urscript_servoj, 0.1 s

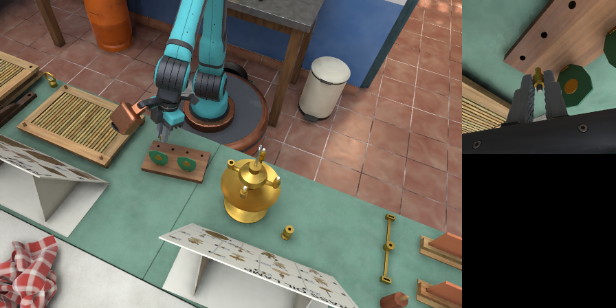R joints -8 -12 124 -11 56 40, 560 36 91, 23 -12 -97, 46 89 0, 13. Camera 1095 395 890, -56 -14 -81, -34 94 8
servoj([-0.1405, -0.2025, 2.1584, -0.1842, 0.9748, 0.7044])
rq_move(224)

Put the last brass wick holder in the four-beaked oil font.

servoj([-0.2262, -0.1922, 2.0639, -0.1388, 1.0376, 0.5268])
rq_move(254)
